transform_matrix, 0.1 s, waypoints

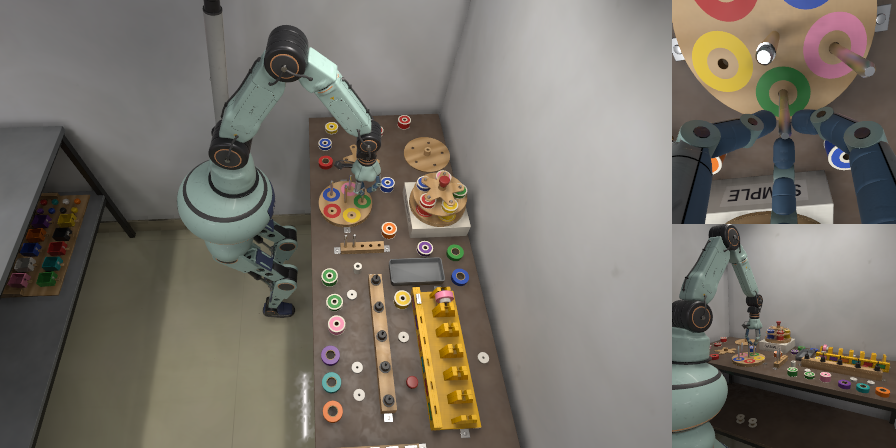R 388 -38 92, 0 0 -100, 62 79 0, 15, tips 0 -16 146, 14 8 146, -13 8 146. Base. Camera 242 -947 1290, 3 54 -84, 100 -5 0
matrix: -0.787 0.617 0.002 0.388 0.617 0.787 -0.001 -0.038 -0.002 0.000 -1.000 0.092; gripper: 0.015; thumb: 0.000 -0.016 0.146; index: 0.014 0.008 0.146; middle: -0.013 0.008 0.146
base: 0.000 0.000 0.000

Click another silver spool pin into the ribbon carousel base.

matrix: -0.787 0.617 -0.007 0.387 0.617 0.787 0.000 -0.048 0.005 -0.005 -1.000 0.112; gripper: 0.017; middle: -0.014 0.008 0.146
base: -0.001 0.000 0.000
